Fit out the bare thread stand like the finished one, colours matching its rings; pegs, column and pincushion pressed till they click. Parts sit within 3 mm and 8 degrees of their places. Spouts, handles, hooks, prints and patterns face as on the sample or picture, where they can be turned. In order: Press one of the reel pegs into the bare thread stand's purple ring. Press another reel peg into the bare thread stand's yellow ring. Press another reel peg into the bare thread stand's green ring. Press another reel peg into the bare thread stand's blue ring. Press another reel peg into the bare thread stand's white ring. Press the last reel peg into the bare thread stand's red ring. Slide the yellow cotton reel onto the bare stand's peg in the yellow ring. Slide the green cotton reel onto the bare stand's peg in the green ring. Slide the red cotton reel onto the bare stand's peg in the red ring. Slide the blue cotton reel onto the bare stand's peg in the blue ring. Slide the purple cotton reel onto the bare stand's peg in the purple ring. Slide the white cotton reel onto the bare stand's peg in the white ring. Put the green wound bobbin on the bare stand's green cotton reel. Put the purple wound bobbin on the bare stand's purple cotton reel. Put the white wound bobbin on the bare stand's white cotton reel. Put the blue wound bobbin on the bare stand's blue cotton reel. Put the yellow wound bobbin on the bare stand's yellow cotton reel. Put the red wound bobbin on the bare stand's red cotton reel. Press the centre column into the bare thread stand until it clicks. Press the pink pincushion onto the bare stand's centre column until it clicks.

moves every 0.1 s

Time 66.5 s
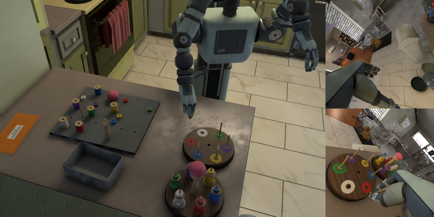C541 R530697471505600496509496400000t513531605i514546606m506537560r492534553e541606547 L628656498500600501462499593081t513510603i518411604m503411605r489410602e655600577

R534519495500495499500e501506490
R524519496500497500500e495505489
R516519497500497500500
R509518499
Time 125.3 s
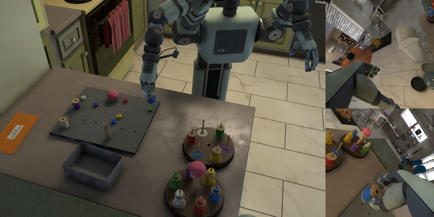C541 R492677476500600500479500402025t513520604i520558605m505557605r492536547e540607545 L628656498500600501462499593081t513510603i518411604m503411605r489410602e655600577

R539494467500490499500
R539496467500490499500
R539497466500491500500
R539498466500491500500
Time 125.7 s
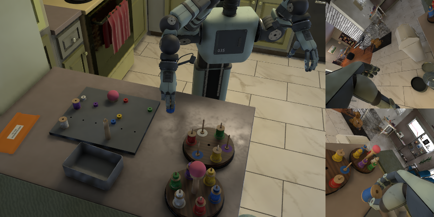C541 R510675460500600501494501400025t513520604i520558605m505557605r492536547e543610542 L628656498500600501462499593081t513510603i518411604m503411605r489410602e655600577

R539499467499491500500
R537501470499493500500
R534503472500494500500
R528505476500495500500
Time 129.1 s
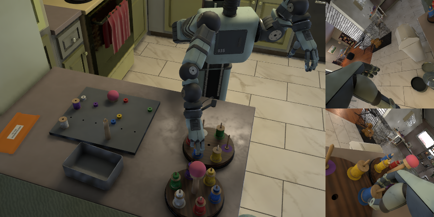C541 R532709440503600500509500400026t513520605i520559606m505558605r492536547e543629524 L628656498500600501462499593081t513510603i518411604m503411605r489410602e655600578

hold
Rt500499500i500501500m500501500
Ri500501500m500501500
Rt500497500i500503500m500503500
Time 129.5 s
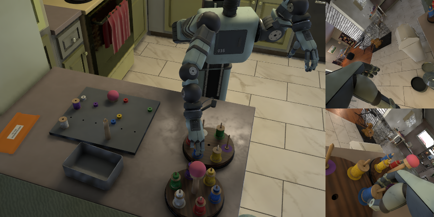C541 R532709440503600500509500400029t512518605i520560606m505559605r492536547e543629523 L628656498500600501462499593081t513510603i518411604m503411605r489410602e655600578

R500499502t500494500i500506500m500506500r500499502
Rt500495500i500505500r500499504
Rm500504500r500499504
Rr500499505
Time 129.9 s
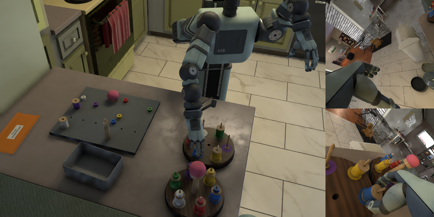C541 R532709440503600500509500400039t512513605i520565606m505565605r492534550e543629523 L628656498500600501462499593081t513510603i518411604m503411605r489410602e655600578

R500494501t500498500i500502500m500502500r500499505
R500484501m500502500
R497472503
R492461506500501500500r500500501
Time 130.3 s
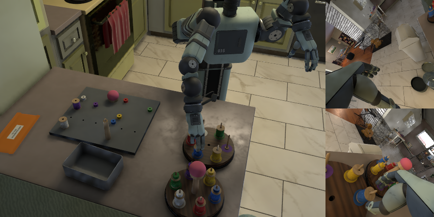C541 R531700440503600500509500400043t512512605i520567606m506567605r492534555e543626526 L628656498500600501462499593081t513510603i518411604m503411605r489410602e655600578

R481464512500503500500
R466476519500505500500
R457486524500506500500
R453493526500507500500
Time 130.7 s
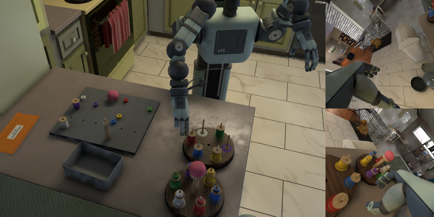C541 R516691449503600499501499400043t512512605i520567606m506567605r492534555e538617532 L628656498500600501462499593081t513510603i518411604m503411605r489410602e655600578

R454497526500508500500
R454498527501509500500
R454499527501509501500e487494503
R454501526500509501500e486496502
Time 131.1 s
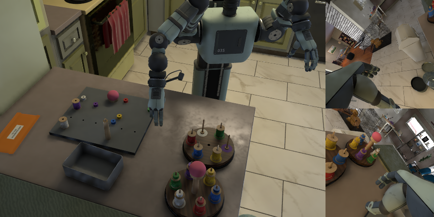C541 R496691460503600500488500401043t512512605i520567606m506567605r492534555e532613535 L628656498500600501462499593081t513510603i518411604m503411605r489410602e655600577

R454502526500509500500e482497502
R454502527500509500500
R454503527500510501500
R455504527500510501500
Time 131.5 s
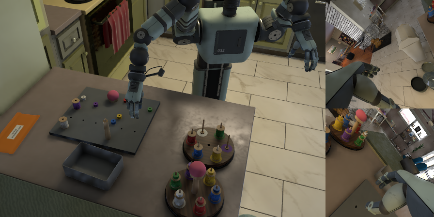C541 R475692471503600499473500404043t512512605i520567606m506567605r492534555e524611536 L628656498500600501462499593081t513510603i518411604m503411605r489410602e655600577

R455504527501510501500
R455504526501510500500
R455504526500510500500
R454504527500510501500
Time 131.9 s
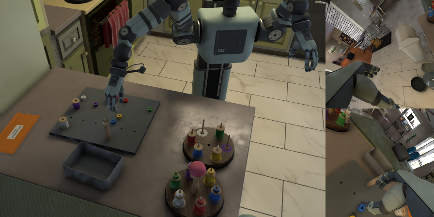C541 R455695483502600500459501409043t512512605i520567606m506567605r492534555e512611538 L628656498500600501462499593081t513510603i518411604m503411605r489410602e655600577

R455505526500509501500
R456506526500509501500
R456506527500509501500
R456507527500509500500
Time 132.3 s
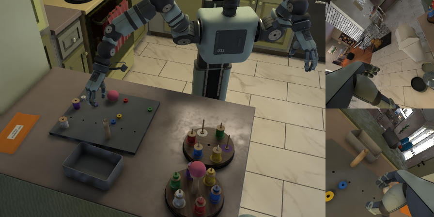C541 R437697492501600499448500415043t512512605i520567606m506567605r492534555e500613540 L628656498500600501462499593081t513510603i518411604m503411605r489410602e655600577

R456507526500508500500
R456508526500507501500
R459508525500506501500e471515505
R464508522500505500500
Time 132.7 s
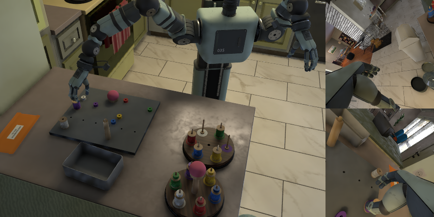C541 R415702504502600499438501421043t512512605i520567606m506567605r492534555e486619544 L627656498500600501462499593081t513510603i518411604m503411605r489410602e655600577

R472508517500504500500
R482507512500503501500
R491504507
hold
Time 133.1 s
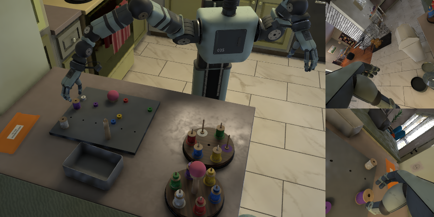C541 R407705508501600499435500424043t512512605i520567606m505567605r492534555e479623546 L627656498500600501462499593081t513510603i518411604m503411605r489410602e655600577

hold
hold
hold
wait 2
R502498501
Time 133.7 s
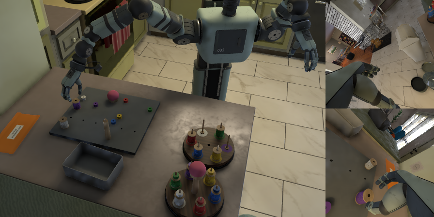C541 R407705508501600499435500424043t512512605i520567606m506567605r492534555e479623546 L627656498500600501462499593081t513510603i518411604m503411605r489410602e655600577

hold
hold
hold
R501510502500501500500
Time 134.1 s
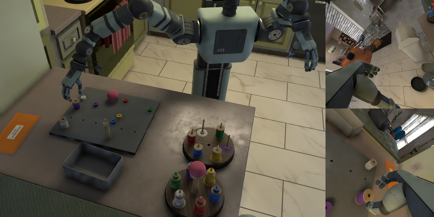C541 R408705508501600499435500424043t512512605i520567606m506567605r492534555e479623546 L628656498500600501462499593081t513510603i518411604m503411605r489410602e655600577

R500521502t500502500i500498500m500498500
R500519501t500503500m500499500
R500511501t501508499i499496499m500497499r500500499
R501504501500500500500t500501500i500499500m500499500r500500501
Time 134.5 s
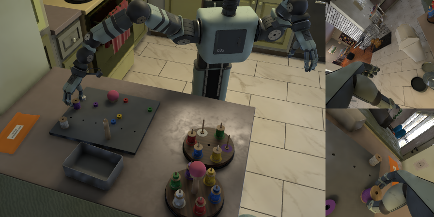C541 R407712508501600500435500424038t513515605i520565605m505566605r492534555e477627545 L627656498500600501462499593081t513510603i518411604m503411605r489410602e655600577

Ri500499500m500499500
Rr500500501
Rt500501500i500498500m500499500
Rt500505500i500495500m500495500
Ri500495500
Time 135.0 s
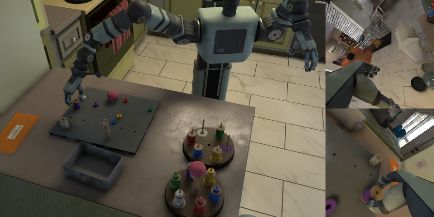C541 R408713508501600500435501424035t513516605i520562605m505563605r492533556e477627545 L628656498500600501462499593081t513510603i518411604m503411605r489410602e655600577

R501499501t500505500i500495500m500495500
Rt500505500i500495500m500495500
Rt500499500i500499500
Rt500499500m500498500
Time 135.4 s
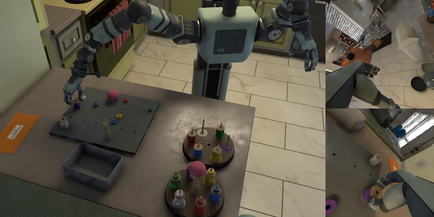C541 R408713508501600500435501424028t512518605i520559606m505558605r492533556e477627545 L628656498500600501462499593081t513510603i518411604m503411605r489410602e655600577

Rt500506498i499497499r500500499
Rt501512498i499495499m500498499r500500498
Rt501511498r500500497
R502498501
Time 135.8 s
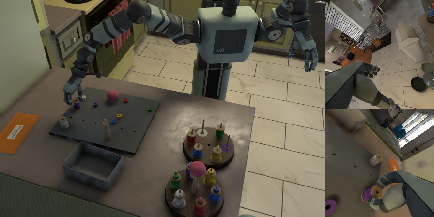C541 R408713508501600500435501424026t512520604i520559606m505558605r492534554e477627545 L627656498500600501462499593081t513510603i518411604m503411605r489410602e655600577

R506492499500499500500i500494499m500497499r500500498
R513485496500498500500m500496499r500500498
R528483490500497500500r500500498
R542484485500495500500r500500498
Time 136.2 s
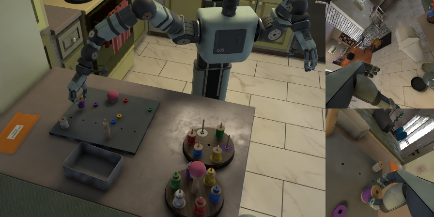C541 R416707505501600500438501422025t512520604i521558606m506558605r492534551e482622543 L627656498500600501462499593081t513510603i518411604m503411605r489410602e655600577

R548486482500493500500r500500498
R549487481500492500500r500500498
R549488482500492500500t501510498r500500498
R550488481500492500500r500501498
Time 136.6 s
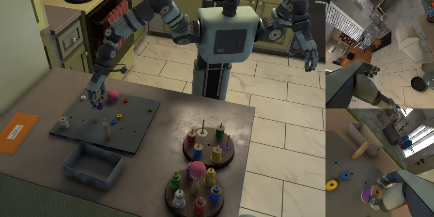C541 R438702497501600500447501415025t512520604i521558606m506558605r492534549e498614540 L628656498500600501462499593081t513510603i518411604m503411605r489410602e655600577

R549489481499491500500
R550489481499491499500
R550489482500490499500i498493498r500501499
R549489482500490500500m499496498
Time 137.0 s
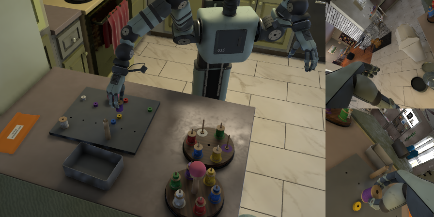C541 R460698488501600500461500408025t512520604i520558605m506558605r492535547e513610539 L628656498500600501462499593081t513510603i518411604m503411605r489410602e655600577

R550489481500490500500t502511497r500501499
R551489481500490500500e534499500
R550489481500489500500m500496499r500501500e532500501
R550490481500489500500e529500502
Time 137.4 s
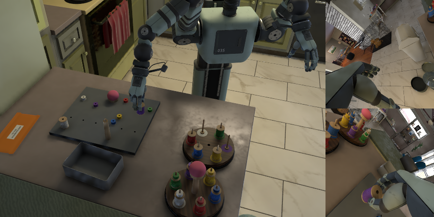C541 R482693479500600500476500403025t513520604i520558605m505557605r492536547e528608540 L628656498500600501462499593081t513510603i518411604m503411605r489410602e655600577

R549490481500490500500e527501503
R549491482500490499500e525502503
R550491482500489499500
R550491481500489500500t500511498e517501506
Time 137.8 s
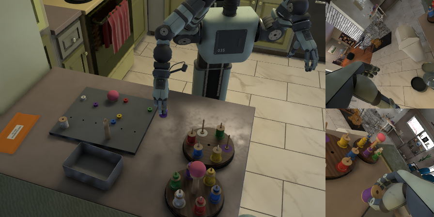C541 R504689471500600501492501400025t513520604i520558605m505557605r492536547e540609542 L628656498500600501462499593081t513510603i518411604m503411605r489410602e655600577

R550491481500490500500e511498508
R549490481499490499500e505496507
R549491482499490499500e501497505
R549492482500491500500e501499502
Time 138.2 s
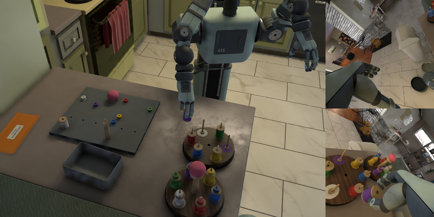C541 R524686463501600501505501400025t512520604i520558605m505557605r492536547e543608545 L628656498500600501462499593081t513510603i518411604m503411605r489410602e655600577

R549492481500492500500e500501498
R548492481500492500500e498503495
R546493482500492500500e499505492
R542494484499494500500e503508490
